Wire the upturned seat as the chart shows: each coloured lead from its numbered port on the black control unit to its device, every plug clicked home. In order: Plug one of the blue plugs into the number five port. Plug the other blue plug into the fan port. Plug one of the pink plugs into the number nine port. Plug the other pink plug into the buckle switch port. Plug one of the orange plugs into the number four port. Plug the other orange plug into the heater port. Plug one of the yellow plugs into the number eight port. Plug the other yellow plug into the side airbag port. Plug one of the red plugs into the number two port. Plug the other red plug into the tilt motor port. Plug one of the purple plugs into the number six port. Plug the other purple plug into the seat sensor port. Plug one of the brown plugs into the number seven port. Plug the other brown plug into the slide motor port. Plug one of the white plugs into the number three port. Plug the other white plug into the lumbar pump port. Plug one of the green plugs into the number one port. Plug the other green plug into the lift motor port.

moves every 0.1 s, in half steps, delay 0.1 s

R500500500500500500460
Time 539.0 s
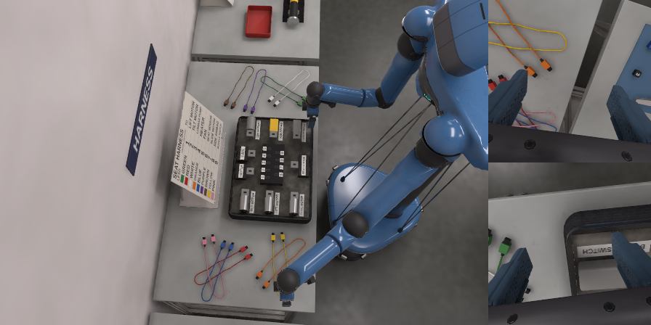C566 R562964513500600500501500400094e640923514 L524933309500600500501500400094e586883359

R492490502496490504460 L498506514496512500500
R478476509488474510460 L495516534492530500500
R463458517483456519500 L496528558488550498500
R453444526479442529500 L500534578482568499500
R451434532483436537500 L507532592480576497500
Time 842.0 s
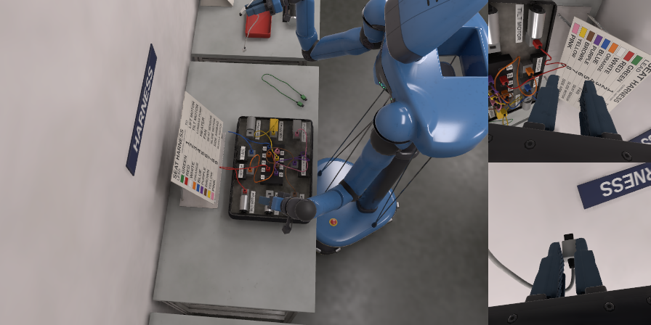C566 R490829559404521480517487402017e559895561 L505908390438568539424435494028e591918404

R498454498505500510500
R500484500
R500498500500500502500
hold
hold
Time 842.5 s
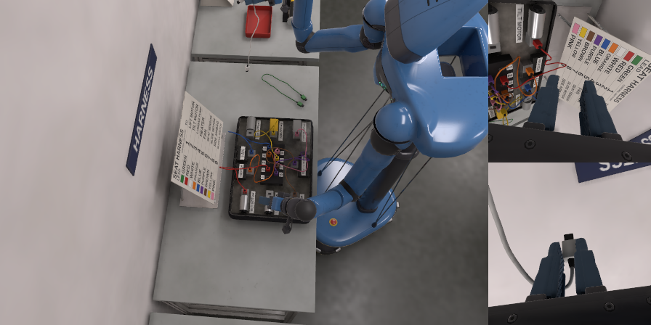C566 R489817559403514481519494402017e554888564 L505908390438568539424435494028e591918404

hold
hold
hold
hold
hold
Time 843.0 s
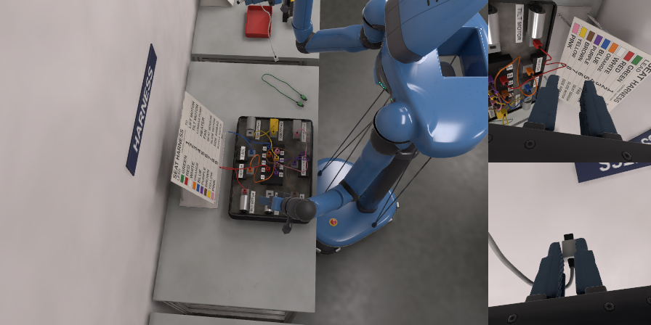C566 R489817559403514481519494402017e554889564 L505908390438568539424435494028e591918404

hold
hold
hold
hold
hold
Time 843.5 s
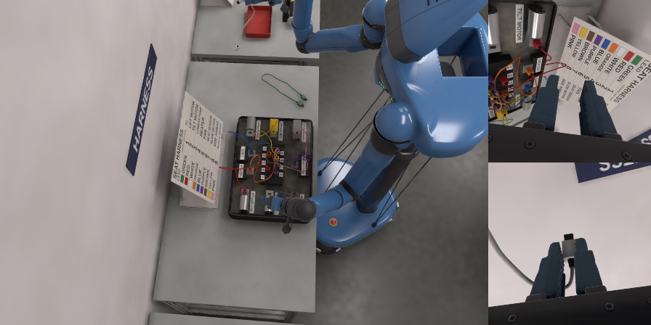C566 R489817559403514481519494402017e554889564 L505908390438568539424435494028e591918404

hold
hold
hold
hold
hold
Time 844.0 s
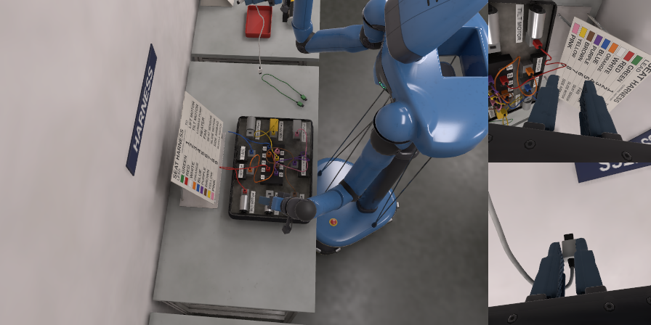C566 R489817559403514481519494402017e554889564 L505908390438568539424435494028e591918404

hold
hold
hold
hold
hold
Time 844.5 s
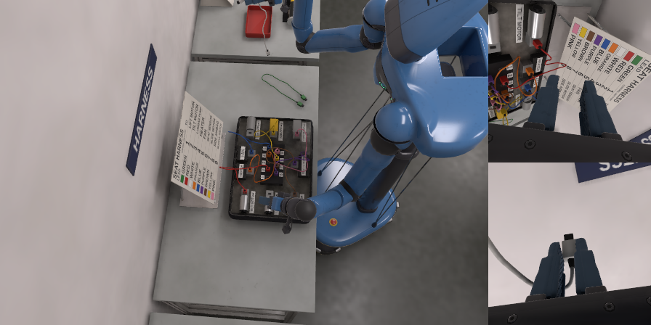C566 R489817559403514481519494402017e554889564 L505908390438568539424435494028e591918404

hold
hold
hold
hold
hold
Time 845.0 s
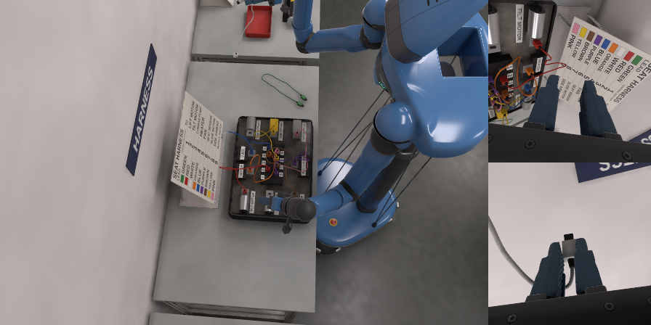C566 R489817559403514481519494402017e554889564 L505908390438568539424435494028e591918404

hold
hold
hold
hold
hold
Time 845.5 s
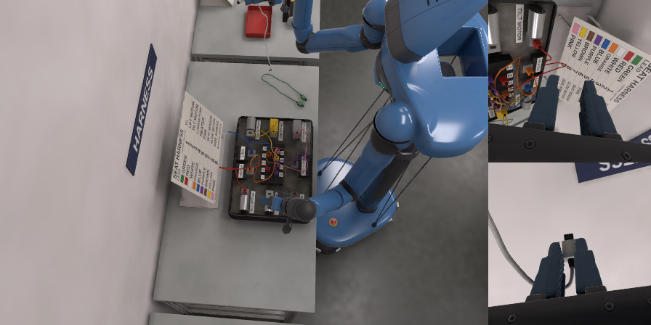C566 R489817559403514481519494402017e554889564 L505908390438568539424435494028e591918404

hold
hold
hold
hold
hold
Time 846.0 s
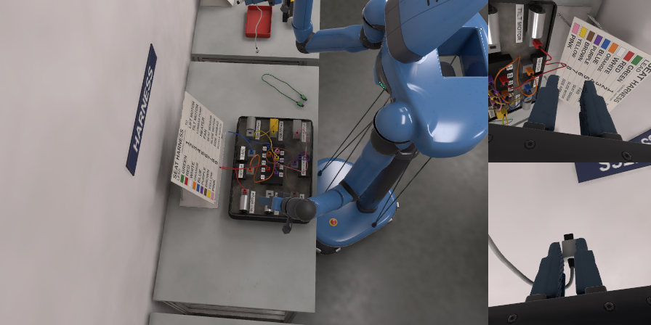C566 R489817559403514481519494402017e554889564 L505908390438568539424435494028e591918404

hold
hold
hold
hold
hold
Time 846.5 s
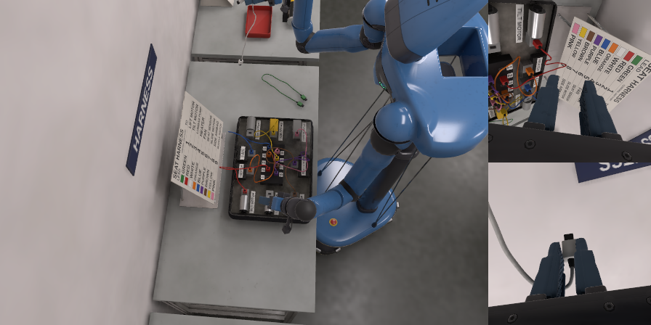C566 R489817559403514481519494402017e554889564 L505908390438568539424435494028e591918404

hold
hold
hold
hold
hold
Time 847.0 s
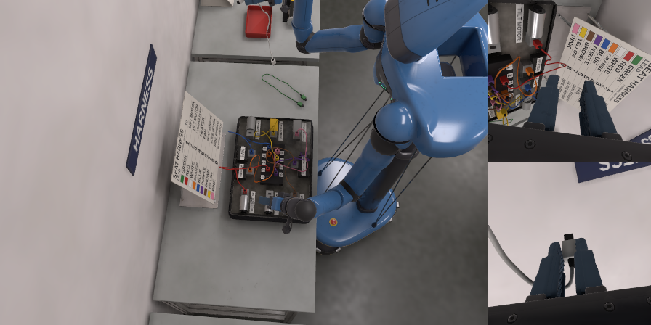C566 R489817559403514481519494402017e554889564 L505908390438568539424435494028e591918404

hold
hold
hold
hold
hold
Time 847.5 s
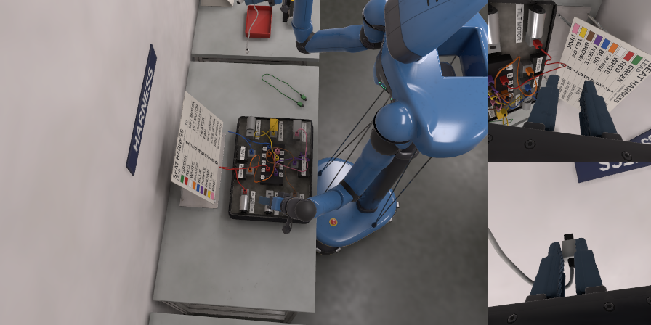C566 R489817559403514481519494402017e554889564 L505908390438568539424435494028e591918404

hold
hold
hold
hold
hold
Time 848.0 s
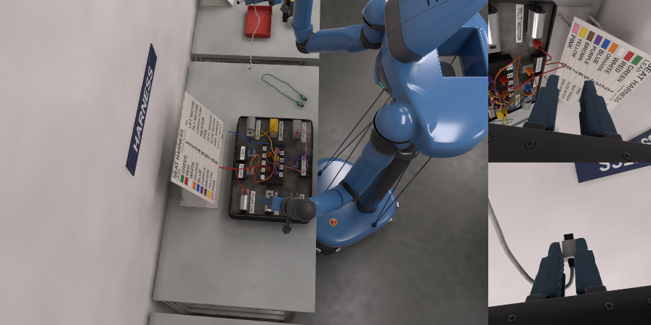C566 R489817559403514481519494402017e554889564 L505908390438568539424435494028e591918404

hold
hold
hold
hold
hold
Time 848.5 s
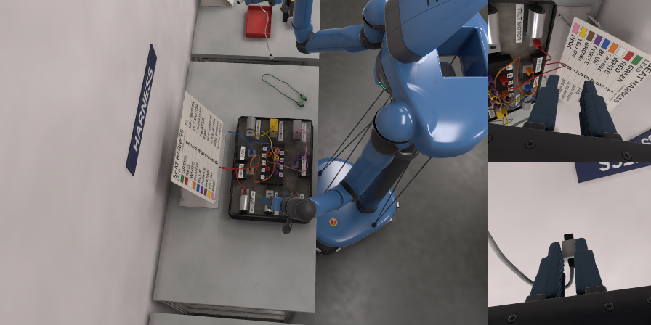C566 R489817559403514481519494402017e554889564 L505908390438568539424435494028e591918404

hold
hold
hold
hold
hold
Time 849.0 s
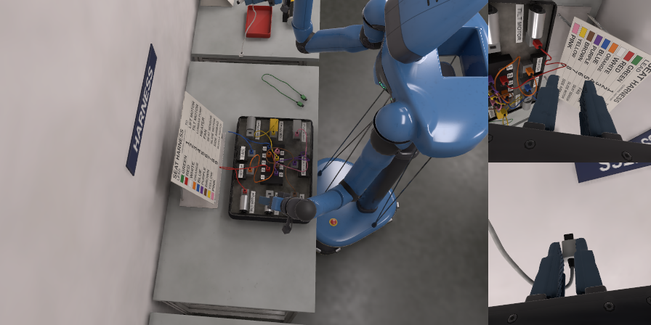C566 R489817559403514481519494402017e554889564 L505908390438568539424435494028e591918404

hold
hold
hold
hold
hold
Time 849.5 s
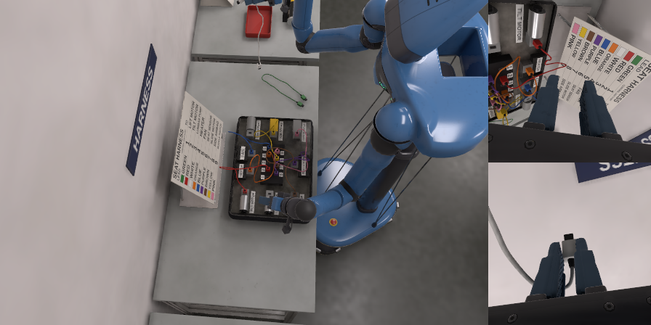C566 R489817559403514481519494402017e554889564 L505908390438568539424435494028e591918404

hold
hold
hold
hold
hold
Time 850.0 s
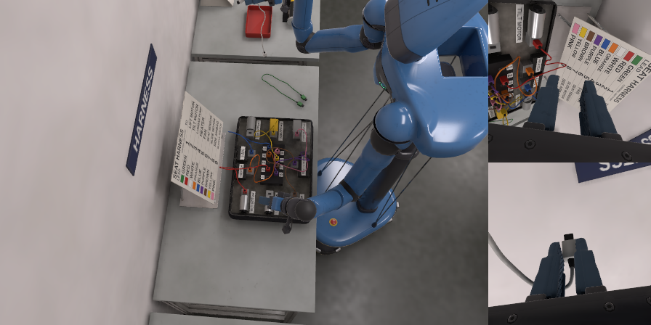C566 R489817559403514481519494402017e554889564 L505908390438568539424435494028e591918404

hold
hold
hold
hold
hold
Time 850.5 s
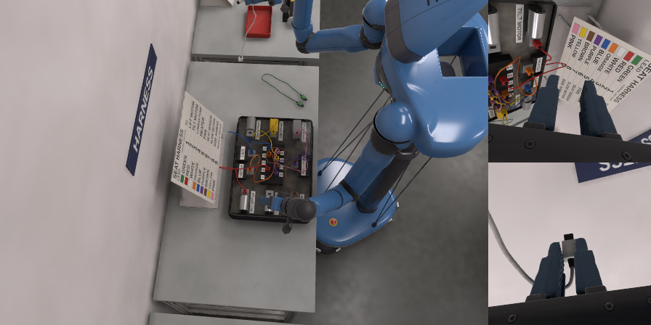C566 R489817559403514481519494402017e554889564 L505908390438568539424435494028e591918404

hold
hold
hold
hold
hold
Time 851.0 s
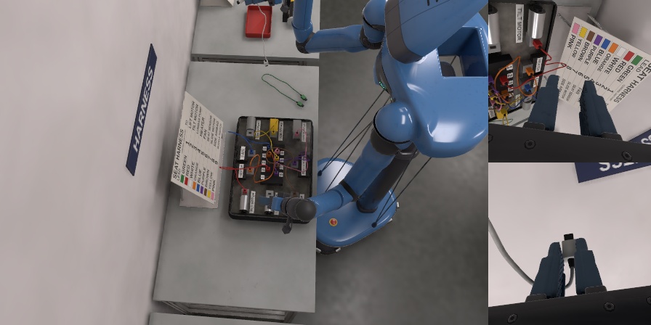C566 R489817559403514481519494402017e554889564 L505908390438568539424435494028e591918404

hold
hold
hold
hold
hold
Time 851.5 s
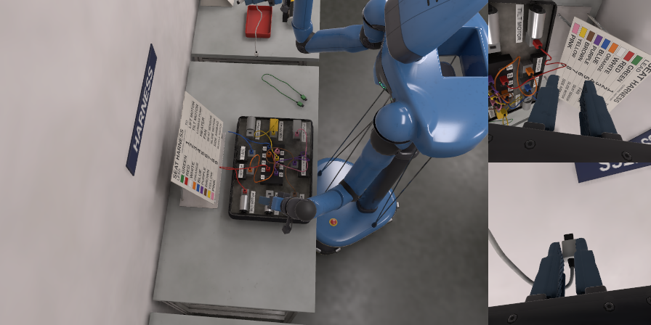C566 R489817559403514481519494402017e554889564 L505908390438568539424435494028e591918404

hold
hold
hold
hold
hold
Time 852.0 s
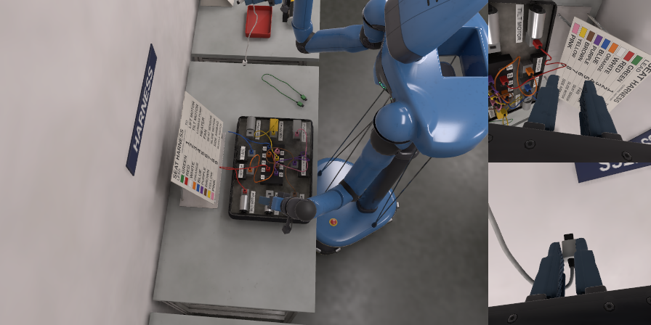C566 R489817559403514481519494402017e554889564 L505908390438568539424435494028e591918404

hold
hold
hold
hold
R500530500496500494500
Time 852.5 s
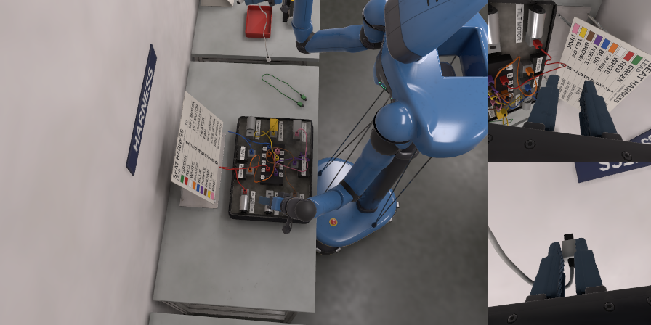C566 R489817559403514481519494402017e554889564 L505908390438568539424435494028e591918404

R500566502491500487500
R500602500487500479500
R502632500482500471500
R502648500482500467500
R504652500484498465500
